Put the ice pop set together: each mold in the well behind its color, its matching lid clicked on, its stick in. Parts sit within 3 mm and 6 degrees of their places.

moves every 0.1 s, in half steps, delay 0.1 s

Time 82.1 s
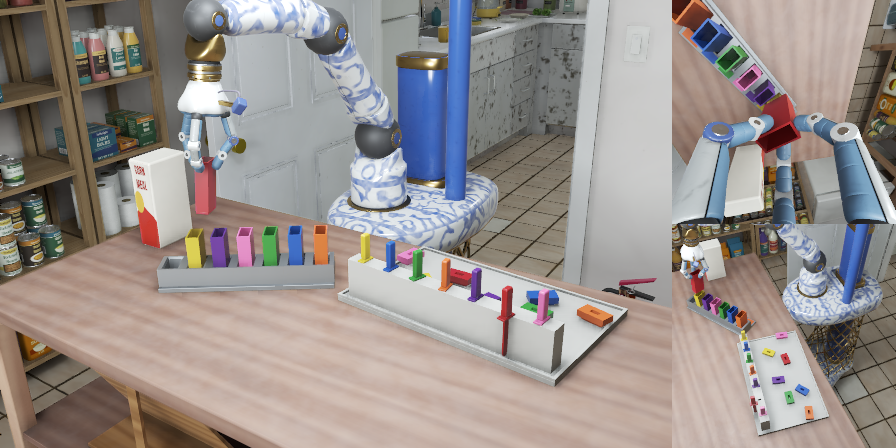C522 R432591559490599489408486463026t500478646i518510646m483510646e489545627

R419568515507486497500
R441584510508490495500
R464588508509494494500
R485574505506496494500
R494552501504498498500
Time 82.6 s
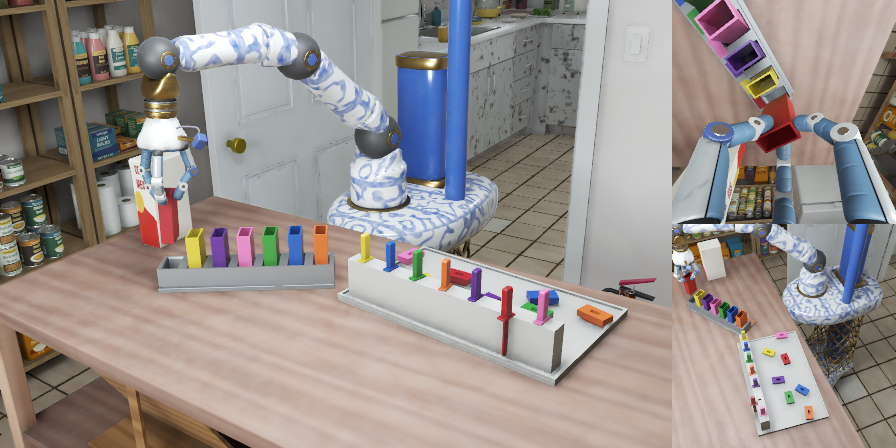C522 R414609562494600494413492451026t500478646i518510646m483510646e476556622

R500526500501500498500
hold
hold
hold
hold
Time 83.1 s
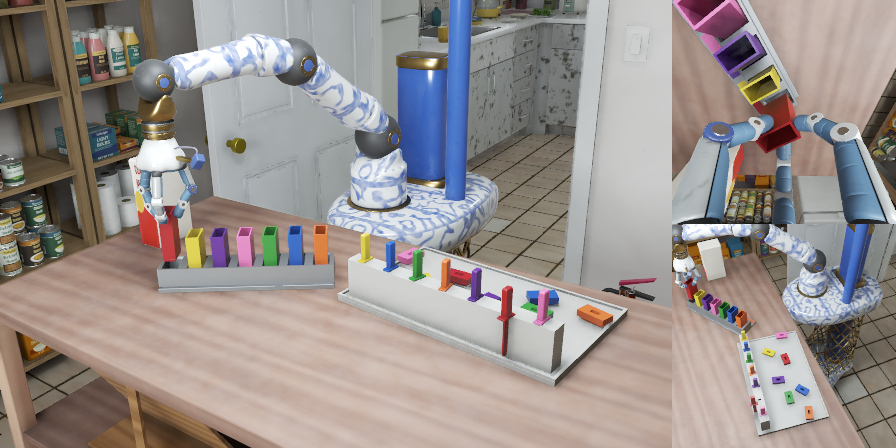C522 R413616563496600496413495451026t500478646i518510646m483510646e474558621

R497506498503500499500
R495512497504500498500
R497520498
R499522502
R501532503i490494496m511491494
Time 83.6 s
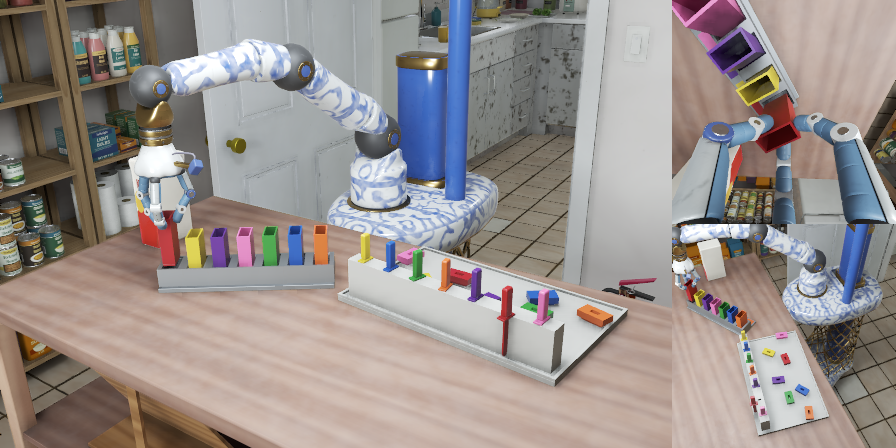C522 R413619562497600497413496451026t500478646i518510646m483510646e473560620

R500544500
R500544500
R500534500
R500518500
hold
